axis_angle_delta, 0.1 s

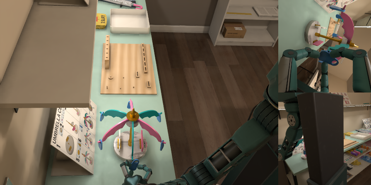R 513 -126 169, -26 -90 -35, -39 -23 89, 31, tips 0 -23 136, 21 12 136, -21 12 137. Base. Camera 733 374 1183, -27 -64 -72, -95 32 7

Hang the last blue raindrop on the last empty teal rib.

position: 0.2 -0.2 -1.8; rotation: -0.32 0.94 0.16 18.8; gripper: 1.6; thumb: 0.0 0.1 0.0; index: -0.5 -0.3 -0.2; middle: 0.5 -0.3 -0.3
